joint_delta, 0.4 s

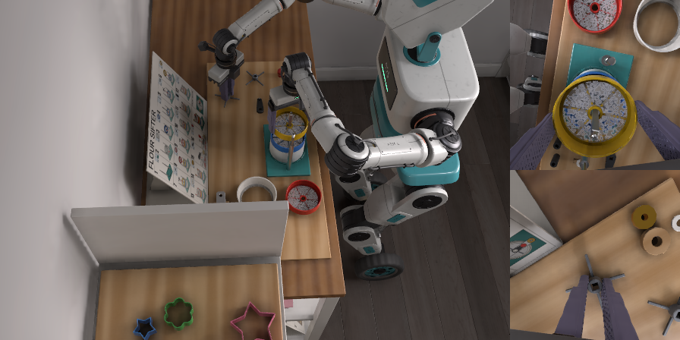R joints 100 17 -122 56 -65 72 -108, 601 -176 31, 0 0 -100, -64 -77 0, 19. L joints 113 21 -99 99 111 -87 6, 415 47 174, 0 0 -100, 94 34 0, 108. Torso joints 328. Base. Camera 602 1020 1569, -5 -50 -86, -100 5 2

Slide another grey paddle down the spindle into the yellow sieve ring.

R500500500499500500500481 L465502473521459541513490 B500500500
